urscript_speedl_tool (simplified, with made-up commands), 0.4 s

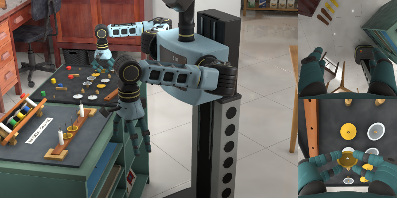R -251 879 2165, 0 100 1, -98 0 21, 19, tips 19 -18 109, 19 18 109, -19 18 110, -19 -18 109. L -67 671 1132, 0 100 0, -50 0 86, 112, tips 19 66 131, 19 -66 131, -19 -66 131, -19 66 131. Base. Camera 947, -1 43 90, 100 2 0

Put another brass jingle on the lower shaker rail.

right: speedl(in_tool([0.270, -0.012, -0.037, 0.00, 0.00, 0.00]), a=5)
right: rq_move(245)
right: set_thumb([0.000, 0.000, 0.000])
right: set_index([0.000, 0.000, 0.000])
right: set_middle([0.000, 0.000, 0.000])
right: set_ring([0.000, 0.000, 0.000])
left: speedl(in_tool([0.000, 0.000, 0.000, 0.00, 0.00, 0.00]), a=5)
left: rq_move(0)
left: set_thumb([0.000, 0.000, 0.000])
left: set_index([0.000, 0.000, 0.000])
left: set_middle([0.000, 0.000, 0.000])
left: set_ring([0.000, 0.000, 0.000])
set_base([0.000, 0.000, 0.000])
